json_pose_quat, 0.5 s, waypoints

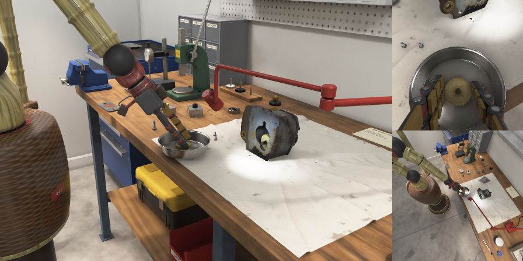R 527 145 46, 53 19 -82, 35 -94 0, 44. Camera 811 -800 464, -23 90 -37, 97 25 0
{"arm": {"position": [0.527, 0.145, 0.046], "rotation": [0.050, -0.940, -0.168, -0.293], "gripper": 0.044}}

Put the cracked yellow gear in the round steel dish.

{"arm": {"position": [0.527, 0.145, 0.045], "rotation": [0.049, -0.940, -0.169, -0.291], "gripper": 0.062}}
